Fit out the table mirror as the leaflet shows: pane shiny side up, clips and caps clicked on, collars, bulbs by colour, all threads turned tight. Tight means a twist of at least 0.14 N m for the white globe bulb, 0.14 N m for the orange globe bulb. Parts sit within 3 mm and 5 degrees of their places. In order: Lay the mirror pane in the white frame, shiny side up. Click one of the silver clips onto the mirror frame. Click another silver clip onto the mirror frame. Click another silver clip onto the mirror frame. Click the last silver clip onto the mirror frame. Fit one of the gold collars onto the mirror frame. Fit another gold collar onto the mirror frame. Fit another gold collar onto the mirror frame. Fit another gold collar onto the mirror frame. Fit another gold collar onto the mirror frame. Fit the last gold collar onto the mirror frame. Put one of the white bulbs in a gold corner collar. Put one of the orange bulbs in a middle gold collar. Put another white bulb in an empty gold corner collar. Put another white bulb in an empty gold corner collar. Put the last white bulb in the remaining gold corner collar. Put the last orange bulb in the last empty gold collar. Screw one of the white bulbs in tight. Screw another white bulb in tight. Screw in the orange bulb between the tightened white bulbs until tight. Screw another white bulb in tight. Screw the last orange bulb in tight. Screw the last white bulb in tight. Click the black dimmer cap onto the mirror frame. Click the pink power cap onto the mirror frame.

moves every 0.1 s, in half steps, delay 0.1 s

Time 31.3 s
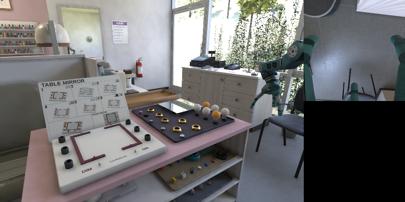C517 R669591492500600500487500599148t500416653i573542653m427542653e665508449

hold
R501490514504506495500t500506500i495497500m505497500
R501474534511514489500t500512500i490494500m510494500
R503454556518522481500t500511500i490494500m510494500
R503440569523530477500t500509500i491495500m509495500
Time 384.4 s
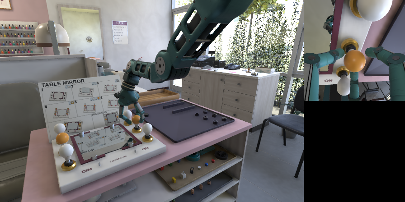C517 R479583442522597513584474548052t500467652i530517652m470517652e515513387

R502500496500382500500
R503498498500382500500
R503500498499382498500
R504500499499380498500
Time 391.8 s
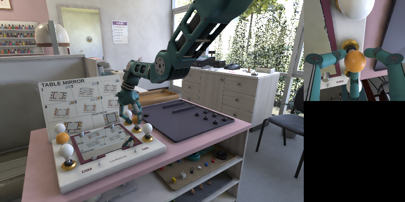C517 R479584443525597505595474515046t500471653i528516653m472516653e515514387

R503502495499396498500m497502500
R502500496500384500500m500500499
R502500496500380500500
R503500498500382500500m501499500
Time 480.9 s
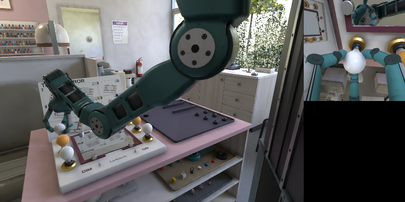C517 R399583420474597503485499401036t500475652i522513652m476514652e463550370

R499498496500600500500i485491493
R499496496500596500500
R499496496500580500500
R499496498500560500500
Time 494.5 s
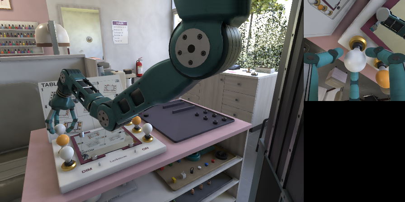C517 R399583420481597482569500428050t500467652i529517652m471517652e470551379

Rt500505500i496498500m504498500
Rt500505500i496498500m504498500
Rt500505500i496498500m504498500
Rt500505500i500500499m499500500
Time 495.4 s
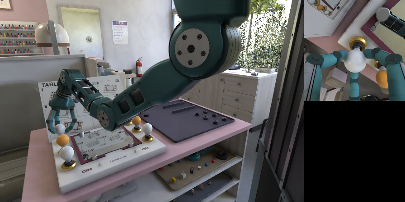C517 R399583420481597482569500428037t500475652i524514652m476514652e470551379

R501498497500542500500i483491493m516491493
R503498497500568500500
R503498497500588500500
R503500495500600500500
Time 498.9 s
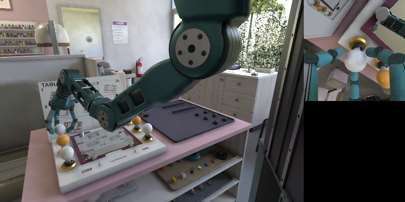C517 R398583420482597483569500428052t500466652i530517652m470517652e470550379

hold
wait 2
R503500501
hold
hold
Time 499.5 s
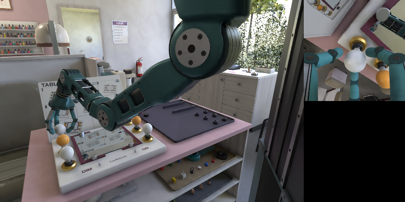C517 R399583420482597482569500428052t500466652i530517652m470517652e470550379

hold
Rt500505500i496498500m504498500
hold
Ri496498500m504498500
Rt500505500i496498500m504498500
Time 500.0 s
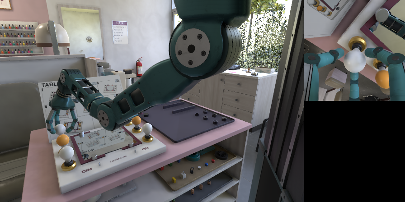C517 R399583420482597482569500428045t500470652i527515652m473516652e470550379

Ri496498500m504498500
Rt500504500i496498500m501500500
Rt500501499i498499499m503498499
Rt500506497i492495496m509495496
Rt500509497i488493495m513492495
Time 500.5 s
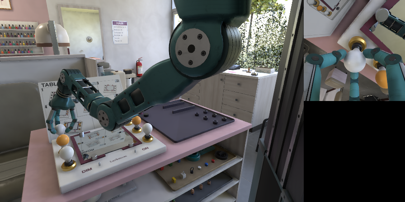C517 R399583420482597482569500428039t500473652i524514652m475514652e470550379

Rt500509497
R500498500500510500500t500509497i488493495m513492495
R502498499500530500500t500508497i489494496m511493495
R501500497500556500500
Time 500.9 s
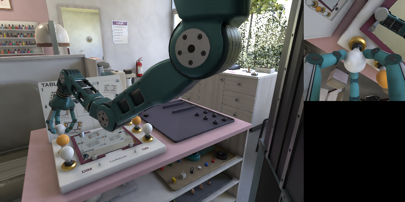C517 R399583420481597484563500422038t500474652i524514652m476514652e470551378

R503500497500580500500
R503500495500596500500t500509497i488493495m513492495
R503500495500602500500t500511496i486492494m515492494
R501500496500602500500t500512495i485491493m516491493
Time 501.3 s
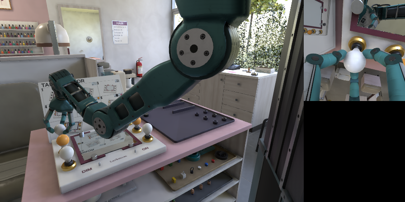C517 R399583420474597496514499401038t500474652i523513652m476514652e468553373

R501500496500602500500
R501498496499602498500
R498498494499602498500
R498498494499592498500
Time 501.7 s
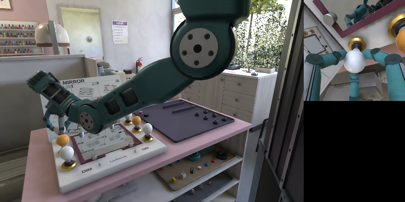C517 R399584420480597515438499422037t500475652i523513652m476514652e457543369

R499498496500574500500
R499498496500546500500
R499498498500522500500t500509497i487493495m514492494
Rt500508497i489494496m512493495
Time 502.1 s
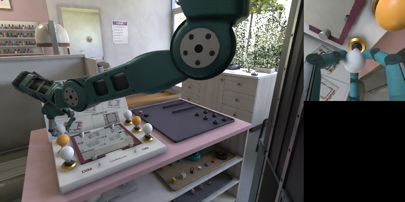C517 R399584420487597522413500450037t500474652i523513652m476514652e451529370

Rt500509496i487493495m514492494
Rt500508497i489494496m512493495
Rt500504499i494497498m506496498
R501498497500498500500t500500501i499500500m501500500
R501498497500496500500t500499500i501500500m499500500
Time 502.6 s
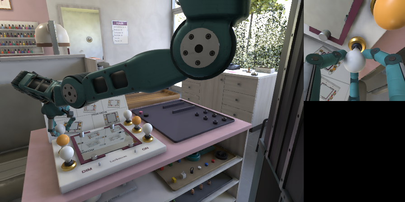C517 R399583420487597522413500450039t500473652i524514652m475514652e451529370

R500498500500492500500t500499500i501501500m499501500
R500500500500482500500t500498499i502501499m499501499
R500500500500466500500t500498499i502501499m498501499
R503500501500444500500t500494500i504502500m496502500
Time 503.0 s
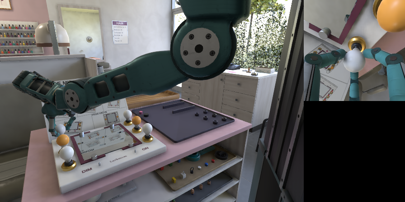C517 R399583420484597520421500439043t500471652i526515651m473515652e453535369

R503500503500422500500i504502501
R503502503500408500500
R501500504501400502500
R501500504501400502500
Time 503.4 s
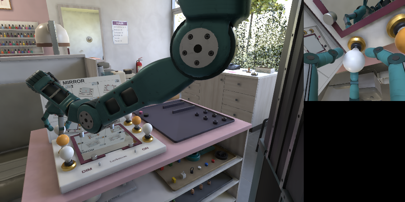C517 R399583420476597507470499405052t500466652i529517652m470517652e462550369

R501500504500400500500
R499500504500400500500
R499500504500400500500
R499500503501410502500
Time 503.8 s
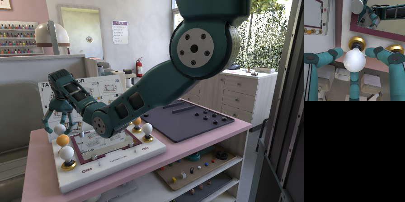C517 R399583420477597490539499408052t500466652i529517652m470517652e469553375

R499500503501428502500
R499500503501454502500
hold
R502500499498494501500
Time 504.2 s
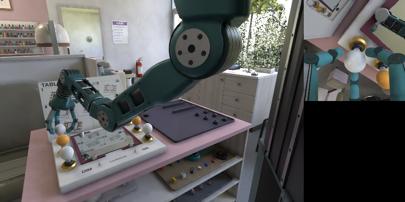C517 R399583420481597483569501428052t500466652i529517652m470517652e470551379

hold
hold
hold
Rt500505500i496498500m504498500
hold
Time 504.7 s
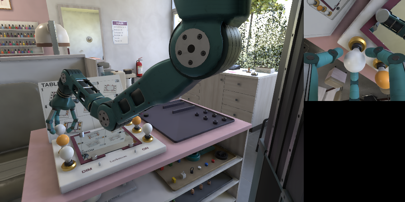C517 R399583420481597482570500428051t500467652i529517652m470517652e470551379

R499500498t500505500i496498500m504498500
Rt500505500i496498500m504498500
Rt500505500i496498500m504498500
Rt500505500i496498500m504498500
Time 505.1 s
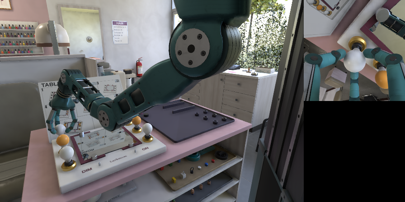C517 R399583420481597482570500428040t500473653i525514653m475515653e470551379

Rt500503498i496498498m504498498
Rt500507496i489494495m511494495
Rt500512494i484491492m516491492
Rt500513495i484491492m516491492
R500498500500512500500i484491493m516491493
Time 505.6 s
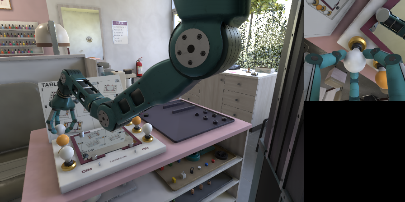C517 R399584420482597482570500428037t500474651i523513652m476514652e470551379

R500498500500530500500
R502498499500556500500
R503498497500580500500
R503500497502596499500
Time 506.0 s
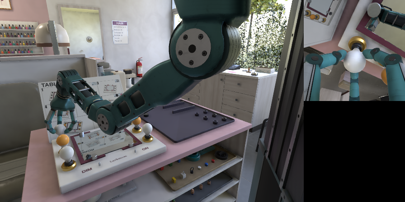C517 R399584420476597489540499408037t500474652i523513652m476514652e469553375

R501500496502602499500
R501498496500604500500
R501498496499604498500
R499500496499602498500
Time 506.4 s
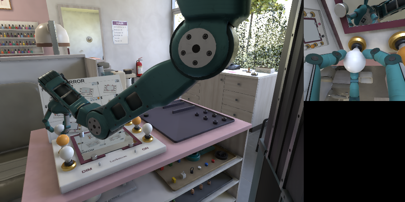C517 R399584420475597508469499405037t500474652i523513652m476514652e463550369

R499500496500602500500
R499498496500592500500
R499498496500574500500
R499498498500546500500
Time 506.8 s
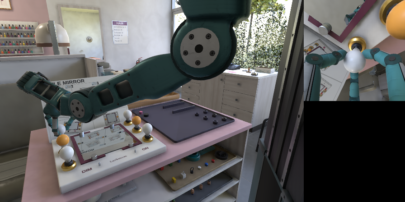C517 R399584420484597520422500438037t500474652i523513652m476514652e455538369

R501498497500520500500
hold
hold
Rt500509497i488493495m512493495
Rt500503499i496498499m504498499
